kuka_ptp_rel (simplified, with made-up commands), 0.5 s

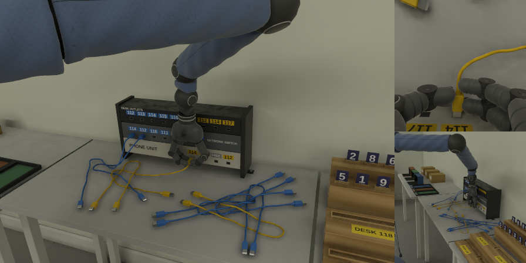R joints 96 44 -122 97 -56 -2 55, 796 -315 47, 10 5 -99, 5 100 6, 5, tips 0 -18 159, 15 6 160, -15 13 161. Torso joints 729. Base. Camera -197 -680 624, 87 29 -39, 30 -95 -4

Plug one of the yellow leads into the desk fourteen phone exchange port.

PTP_REL {A1 -0.08, A2 -0.19, A3 0.08, A4 -0.48, A5 -0.02, A6 0.22, A7 -0.21}
GRIP(0.0)
SET_thumb({thumb_x 0.0, thumb_y 6.5, thumb_z -5.3})
SET_index({index_x 0.0, index_y -5.2, index_z -3.7})
SET_middle({middle_x 0.0, middle_y -5.3, middle_z -4.2})
SET_base({forward -0.3, left 0.0, turn_left -0.02})
